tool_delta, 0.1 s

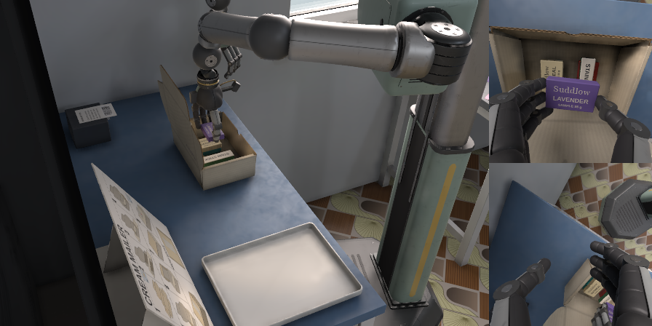R -67 852 1552, 1 100 0, 88 0 -47, 59, tips 0 -39 145, 23 37 146, 0 37 146, -23 38 146. L -86 906 1293, 1 100 0, 42 0 -91, 70, tips 0 45 145, 23 -42 147, 0 -43 147, -23 -34 146. Base. Camera 1820, 1 62 78, 100 -1 0

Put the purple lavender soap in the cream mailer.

R501499500500500500501t500500500i500500500m500500500r500500500 L500500511500500500485t500487499i500511499m500514499r500499500 B500500500
